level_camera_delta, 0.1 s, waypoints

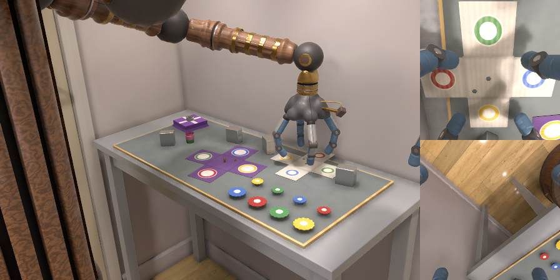R 424 356 620, 0 100 0, -65 0 76, 195, tips 0 -110 179, 109 0 179, 0 109 179, -109 0 179. L 252 541 1169, -1 100 0, 0 0 -100, 112, tips 0 66 179, 66 0 179, 0 -66 179, -65 0 179. Camera 598, -3 39 92, 100 7 0

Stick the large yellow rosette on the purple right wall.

R499500501500500500500i500500500r500500500 L502505500500500499501t500500500i500500500m500500500r500500500
